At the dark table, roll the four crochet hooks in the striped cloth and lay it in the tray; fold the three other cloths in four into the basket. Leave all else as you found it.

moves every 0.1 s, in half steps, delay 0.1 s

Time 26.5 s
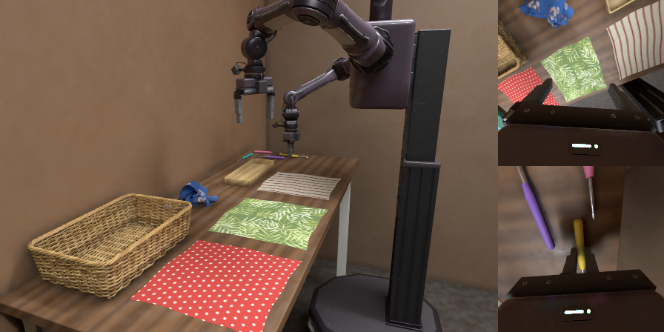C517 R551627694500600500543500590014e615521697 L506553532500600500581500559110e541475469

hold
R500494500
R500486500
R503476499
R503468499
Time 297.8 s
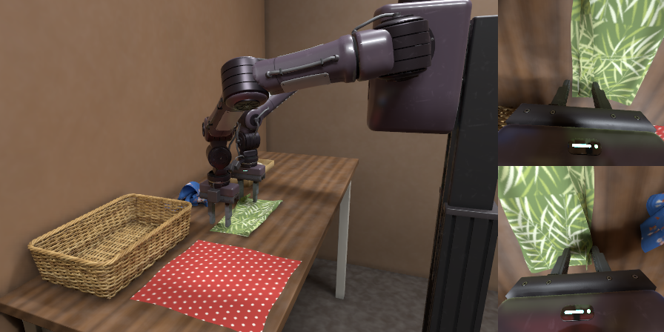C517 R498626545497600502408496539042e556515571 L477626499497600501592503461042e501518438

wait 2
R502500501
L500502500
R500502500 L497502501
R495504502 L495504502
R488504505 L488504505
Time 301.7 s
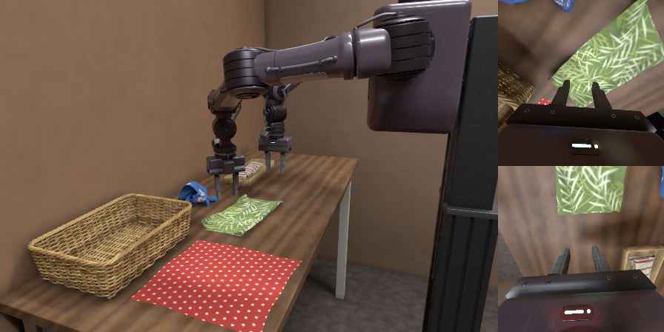C517 R524606562499600500408500539042e580501594 L483608511500600500594500534042e501513444

R538498500 L523506512500468500500
R538498500 L522504514500466500500
R537500499 L520504513500466500500
R537498499 L521504511500468500500
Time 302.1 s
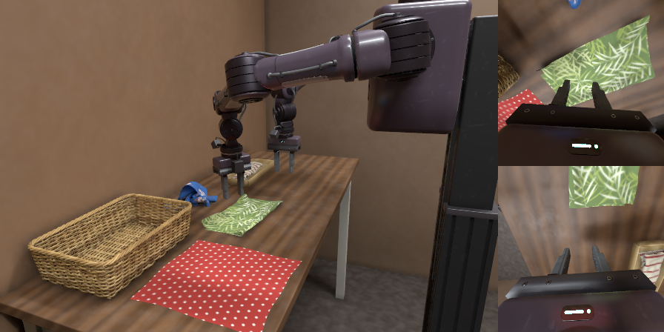C517 R532605562500600500408500539042e586501597 L487609514500600499582500557042e502516446

R538498497 L521502511502468501500
R537498499e523494508 L521504511502468501500e502498513
R537498499500500500497 L521504511500468500497e504494513
R535498498 L520502513500468500500e505498512
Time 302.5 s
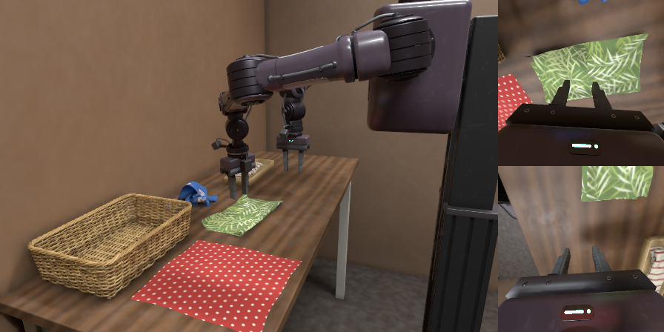C517 R540604562500600500408500539042e592500599 L492610517500600500566500575042e503517448

R532500499 L520504510500470500500
R525500499 L514502507500478500500
R517500498 L510502503500486500500
R508500497
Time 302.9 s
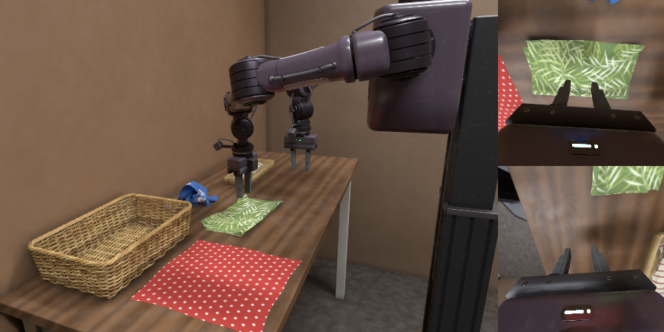C517 R546604562500600500408500539039e598500601 L495610519500600500549500587039e504518450

hold
hold
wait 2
L501514498
L501530498500498500500
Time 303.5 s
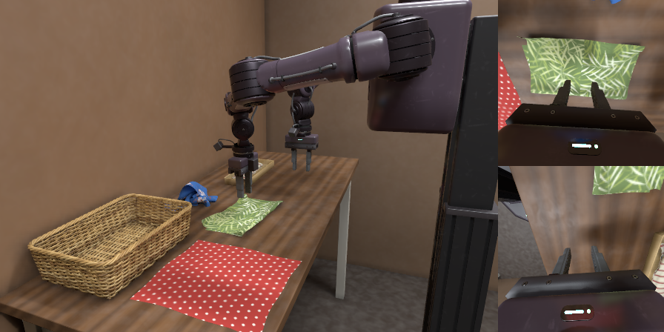C517 R547604562500600500408500539039e599500601 L496610519500600500548500588039e504518450

L501546498500496500500
L502554496500496500500
L502552496
L501544498502498501500
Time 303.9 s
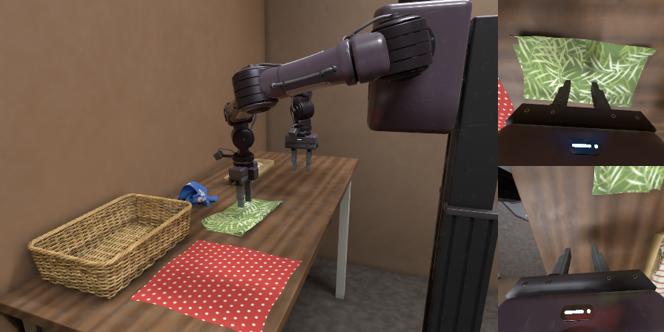C517 R547604562500600500408500539039e599500601 L496619519500600499546500589039e506523452

L501532498
L501520498
L501512498
L501510498
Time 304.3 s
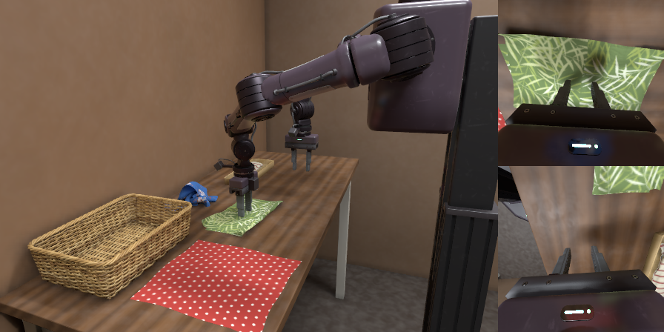C517 R547604562500600500408500539039e599500601 L495626519500600500546500589039e508527453

L501506498
hold
hold
L501504498500498500495
hold
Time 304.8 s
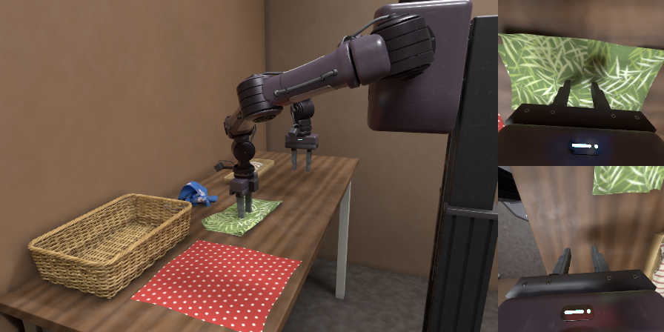C517 R547604562500600500408500539039e599500601 L495627519500600500546500589039e508527453

L501504498500500500500
hold
hold
hold
hold
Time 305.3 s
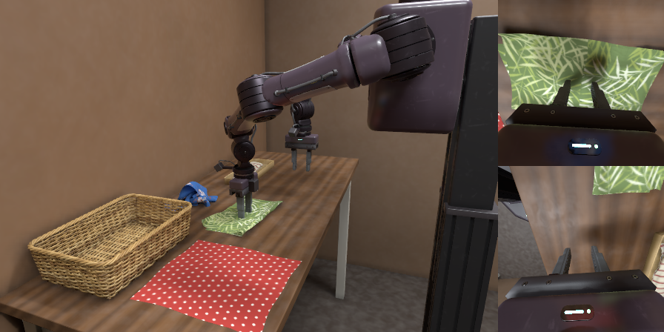C517 R547604562500600500408500539039e599500601 L495627519500600500545500589039e508527453

hold
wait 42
L502504496500500500495
hold
hold
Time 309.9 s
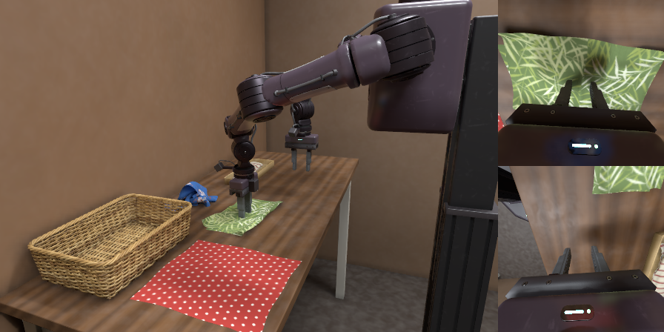C517 R547604562500600500408500539039e599500601 L496627519500600500545500589034e508527453

L502504496500500500495
hold
hold
L502504496500500500495
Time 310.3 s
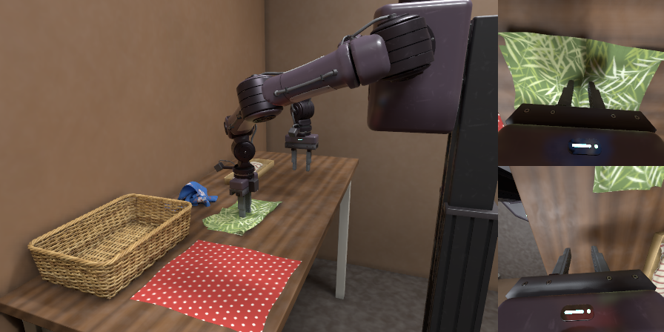C517 R547604562500600500408500539039e599500601 L496627519500600500545500589027e508527453

hold
hold
L501504498500500500495
hold
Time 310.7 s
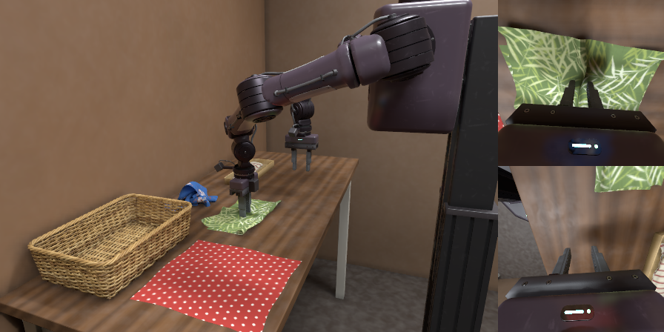C517 R547604562500600500408500539039e599500601 L496627519500600500545500589018e508527453

L500504496500500500497
hold
hold
L501504498500500500495
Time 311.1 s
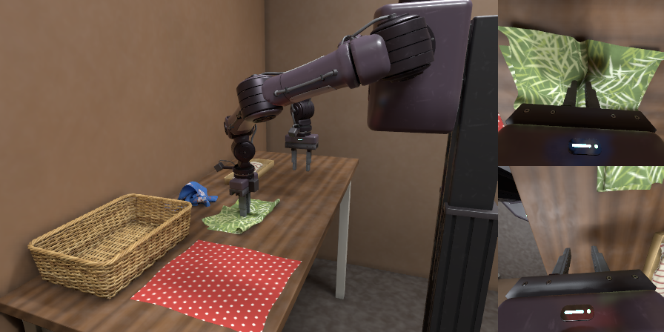C517 R547604562500600500408500539039e599500601 L496627519500600500546500589015e508527453

hold
L502504496500500500497
hold
L502504496500498500497
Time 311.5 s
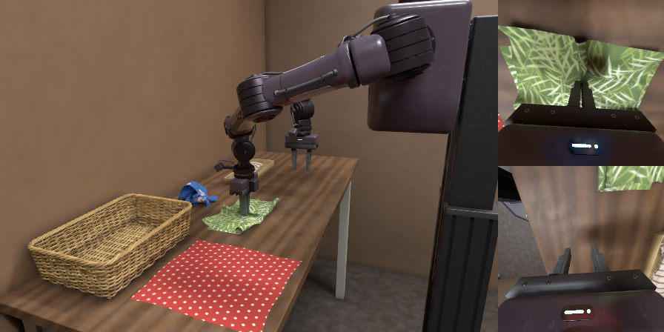C517 R547604562500600500408500539039e599500601 L496627519500600500546500589003e508528453

hold
hold
hold
hold
L500504496500500500504
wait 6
L501498498
L501492498
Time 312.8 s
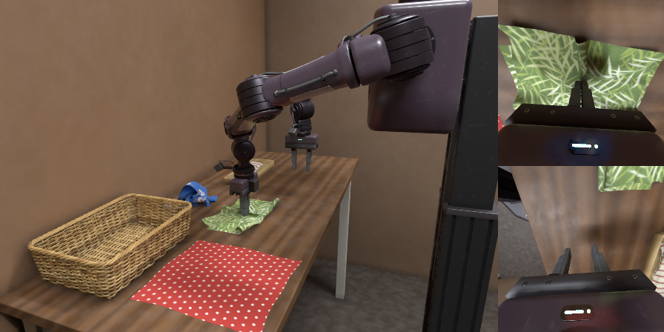C517 R547604562500600500408500539039e599500601 L496627519500600500545500589002e508528453

L501482498
L502476496
L502474496e492480498
L499476497
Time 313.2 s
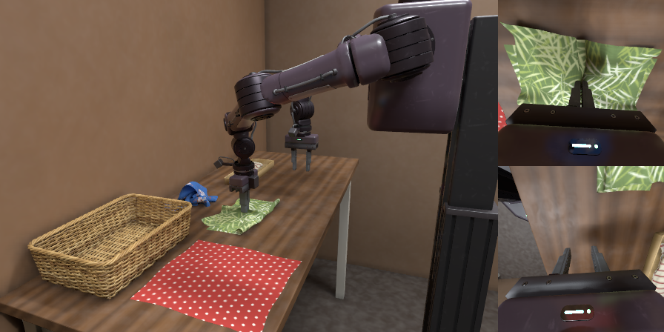C517 R547604562500600500408500539039e599500601 L496624519500600500545500589002e507526452

L501482498
L501488498
L501492498
hold
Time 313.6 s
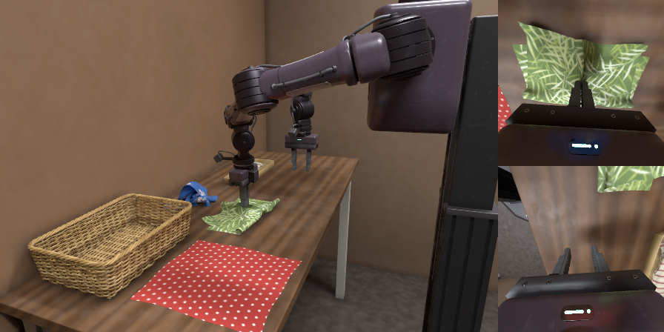C517 R547604562500600500408500539039e599500601 L495619519500600500545500589002e506523451

hold
hold
L504510497
L504518497
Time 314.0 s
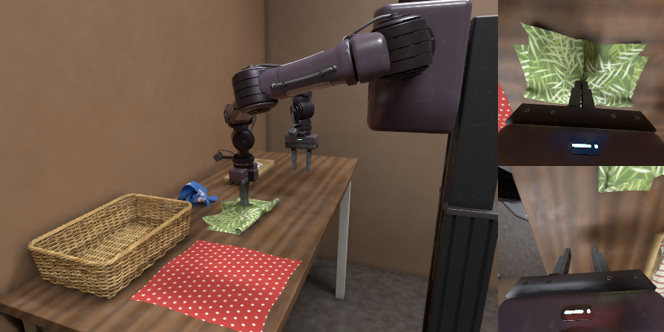C517 R547604562500600500408500539039e599500601 L495619519500600500545500589002e506523451

L506524497
L507528495
L507528495
L507524495500500500510
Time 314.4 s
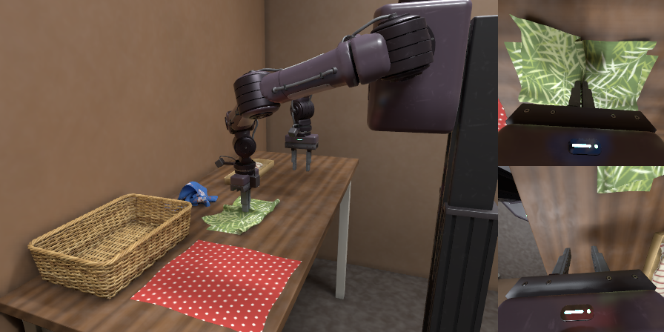C517 R547604562500600500408500539039e599500601 L497625518500600500545500589002e507525452

L506516497500500500507
L505510498500500500518
L504504497
hold
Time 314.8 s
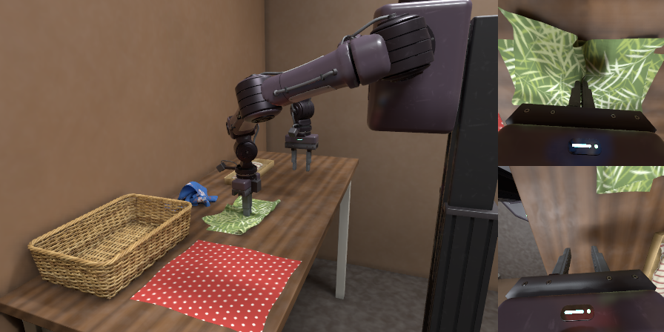C517 R547604562500600500408500539039e599500601 L498627518500600500545500589008e508527452

hold
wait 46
L503502499500500500512
hold
L504502497
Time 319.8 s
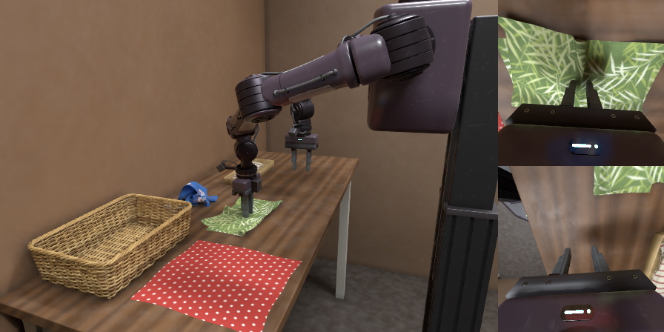C517 R547604562500600500408500539039e599500601 L498627518500600500545500589020e508527452

hold
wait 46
L501502498500500500512
hold
hold
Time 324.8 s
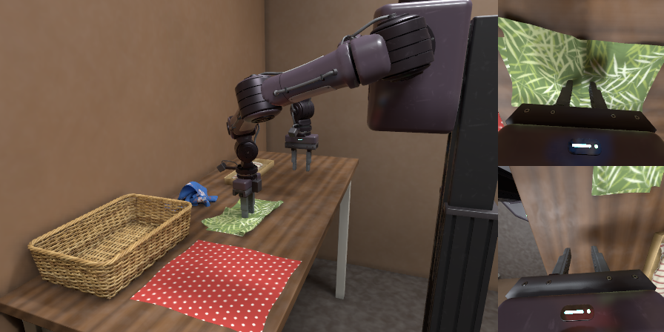C517 R547604562500600500408500539039e599500601 L498627518500600500545500589032e508527452

hold
hold
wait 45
L502500496500500500513
hold
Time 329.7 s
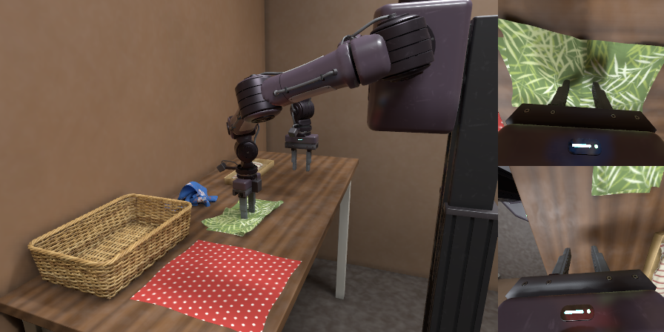C517 R547604562500600500408500539039e599500601 L498627518500600500545500589043e508527452

L503498499502500501529
L503498499
L502498496500500500500
hold
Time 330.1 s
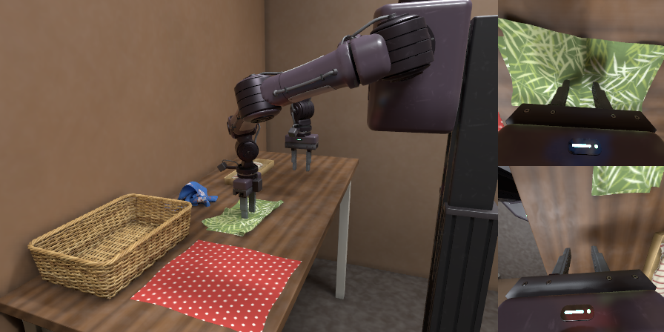C517 R547604562500600500408500539039e599500601 L498627518500600500545500589044e507527451

hold
hold
L501502498500500500518
hold
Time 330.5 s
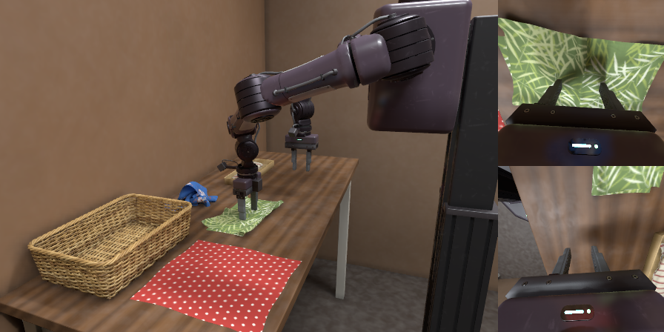C517 R547604562500600500408500539039e599500601 L498627518500600500545500589073e507527451

L504500497
hold
L501500498500500500516
L501498498
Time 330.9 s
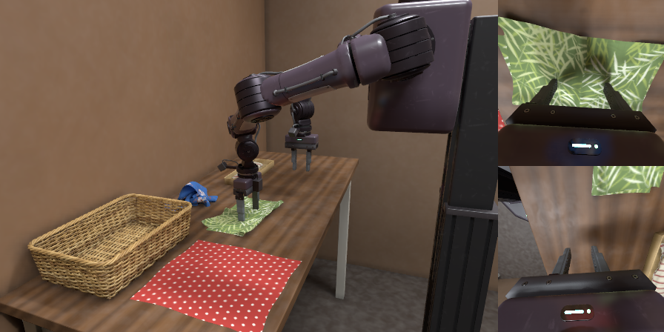C517 R547604562500600500408500539039e599500601 L499627517500600500545500589091e507527451

L503494499500500500505
L501478498
L501464498
L501462498
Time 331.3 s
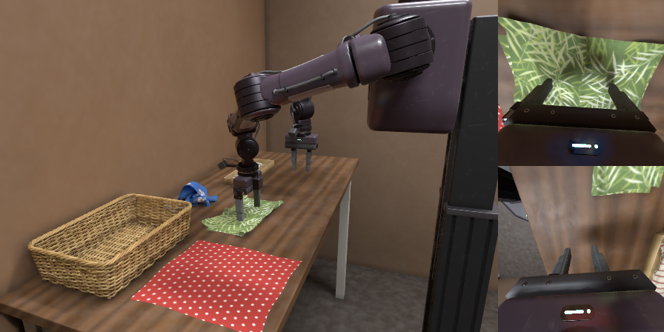C517 R547604562500600500408500539039e599500601 L499624518500600500545500589110e507526451

L501472498
L502486496
hold
L501500498
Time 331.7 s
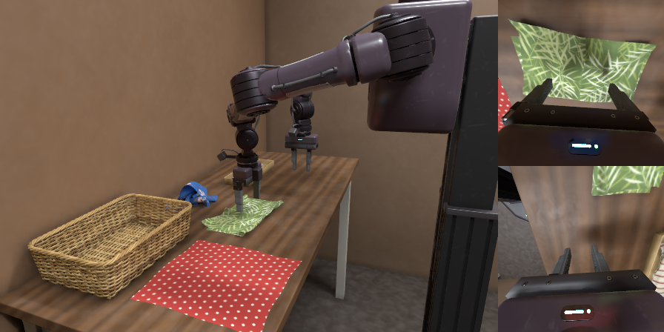C517 R547604562500600500408500539039e599500601 L499618517500600500545500589110e505523449

hold
L500502500
L490506497
L480512492
L465518489
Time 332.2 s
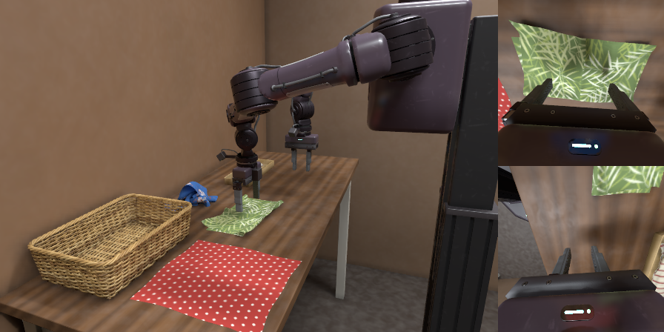C517 R547604562500600500408500539039e599500601 L498618517500600500545500589110e505523449

L457524487
L461524489
L467524490
L480522492
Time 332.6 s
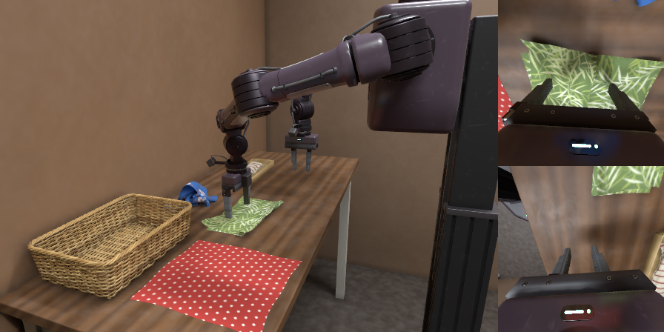C517 R547604562500600500408500539039e599500601 L489623515501600500545500589110e506525450

L493518496
L499514497
L500512496e501498503
L505508494
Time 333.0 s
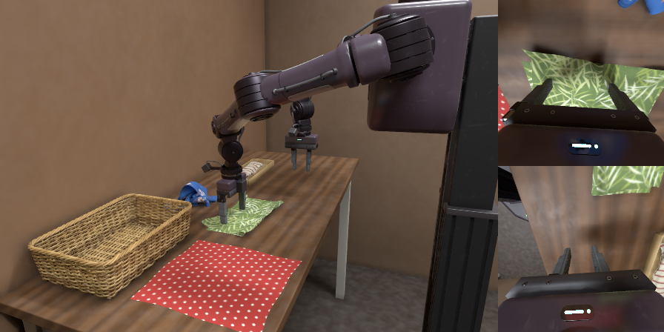C517 R547604562500600500408500539039e599500601 L486626514500600500545500589110e507526451

L509502491502498501500
L512502486500496500500
L515502485500496500500
L514502487500496500500
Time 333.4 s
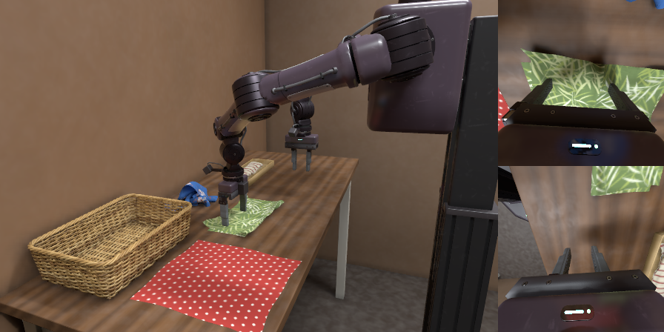C517 R547604562500600500408500539039e599500601 L488627513500600500544500590110e506526449

L513500489500496500495
L509490491
L505478494
L502462496
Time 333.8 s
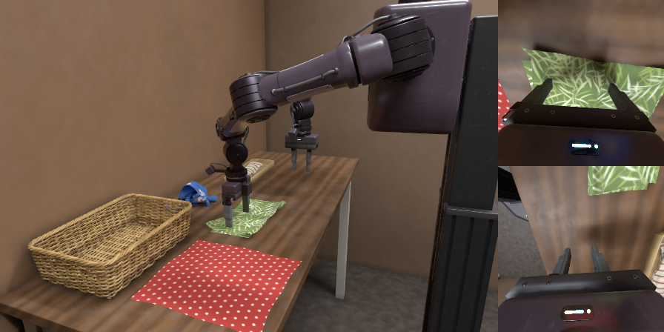C517 R547604562500600500408500539039e599500601 L490626511500600500541500591110e505526446

L501452494500500500495
L502458496
L502470496500500500495
L502486496
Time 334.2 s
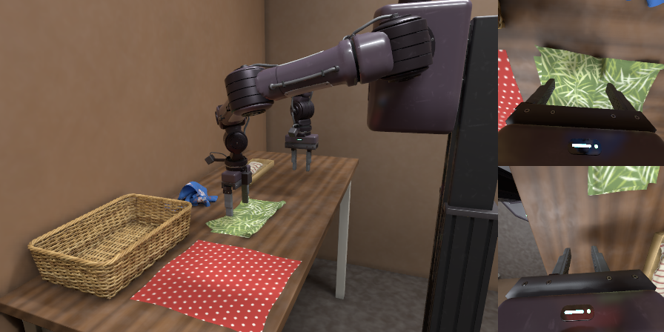C517 R547604562500600500408500539039e599500601 L490617510500600500541500591100e502522443

L501496498500500500495
hold
hold
R502502496500496500500 L505498491500504500500
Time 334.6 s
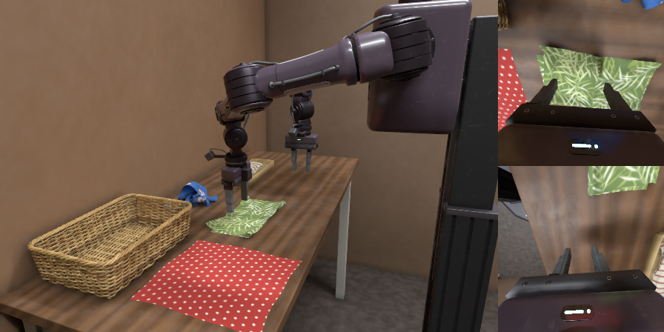C517 R547604562500600500408500539039e599500601 L490615510500600500541500591090e502521442

R504502493500488500500 L507494481500512500495
R504504488500480500500 L508490468500520500500
R505504487500472500500 L510488455500528500495
R504504484500468500500 L511486449500532500500e489480452
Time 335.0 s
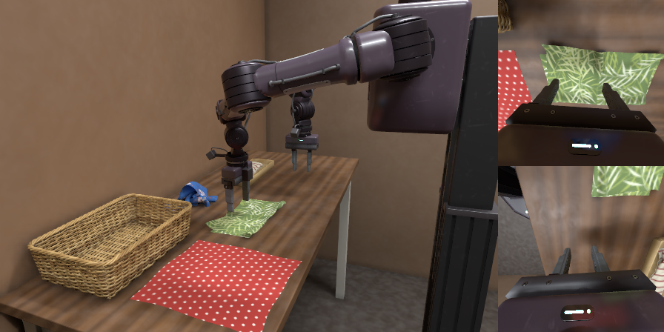C517 R547604561500600500405500530039e598500601 L491614506500600500549500587085e501520438

R504504484500466500500 L512484447500534500495e490476450
R504506484500464500500 L512484447500534500500e493478449
R505506487502464501500 L514484447500534500495
R505504487502466501500 L514484447500534500500
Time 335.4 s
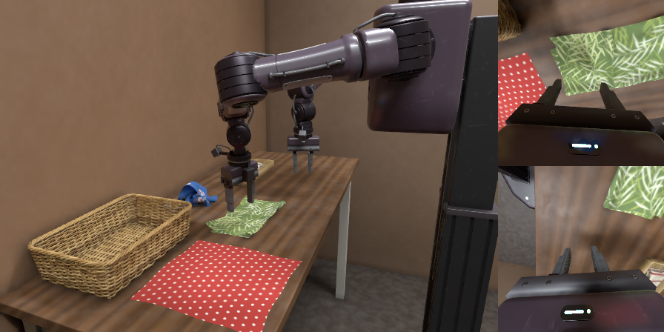C517 R548605558500600499400500505039e596500600 L494610495500600500570500572075e499515426

R504504484500466500500 L512484446498534499495
R504506484500466500500 L512484447498534499500
R504506484500466500500 L512484447500534500495
R504506484500466500500 L512486446500534500500
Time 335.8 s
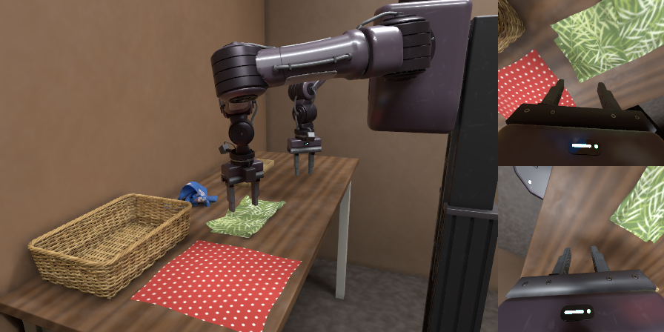C517 R548606555500600500402500478039e594500599 L496606483500600500586500551065e499512415

R504506484500466500500 L512490446500534500495
R502508483500466500500 L512494446500536500500
R500508482500466500500 L512494446500536500496e513482448
R500508482500466500500 L513494444500534500500
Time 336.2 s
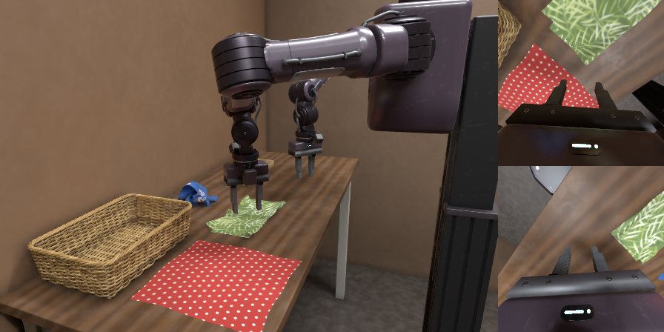C517 R549607551500600500412500453039e591500598 L498603471500600500597500526055e501509403

R502508483500466500500 L512496446498534499497
R502508483499466502500 L512496446498534499500
R501510485499466502497 L512496446500534500496
R502510483500466500500 L512496443500534500500
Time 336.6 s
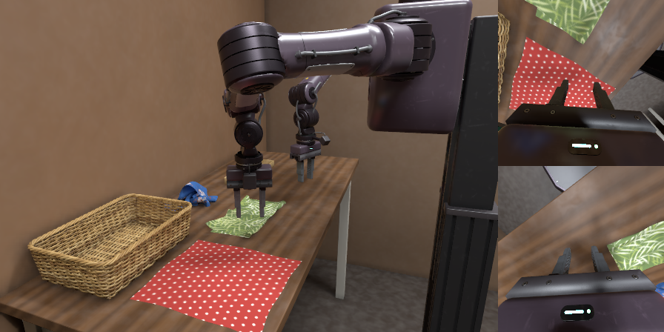C517 R548609548500600500427500431039e587501597 L501602459500600500600500499048e505506392

R502508483500466500500e488516496 L511496445500534500497
R502508483500468500500e490518497 L512496447500534500500e532488451
R501508485500472500500 L513496453500530500500
R499506488500478500500 L510496464500522500500
